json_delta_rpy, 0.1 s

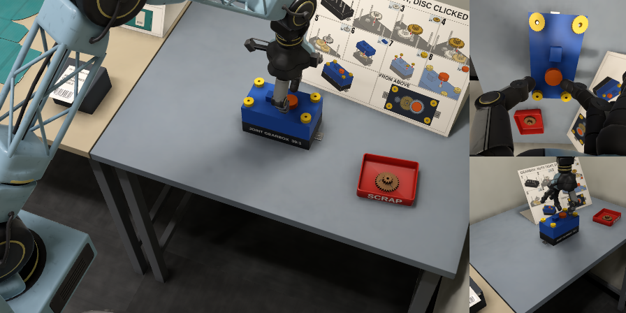R 702 -333 141, 0 0 -100, 100 0 0, 43, tips 0 -34 176, 30 123 158, 0 32 177, -30 123 158. Base. Camera -259 -683 1291, 52 28 -80, 39 -92 -6

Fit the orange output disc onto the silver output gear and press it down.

{"arm": {"position": {"x": -5.7, "y": 0.1, "z": -1.9}, "rotation": {"roll": -0.2, "pitch": 0.1, "yaw": 0.0}, "grip": 0.29}}
